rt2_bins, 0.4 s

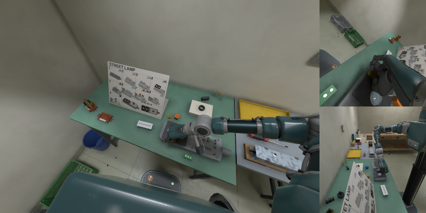R 332 -26 896, 3 2 -100, -10 99 2, 4, tips 5 34 107, 28 60 109, 6 45 69, -10 42 62, -21 41 56. Base. Camera 123 11 1511, 56 12 -82, 20 -98 0

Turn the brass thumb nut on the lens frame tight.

0 128 128 128 128 128 128 255 132 126 127 128 129 128 128 128 128 128 128 128 128 128 128 128 128 128
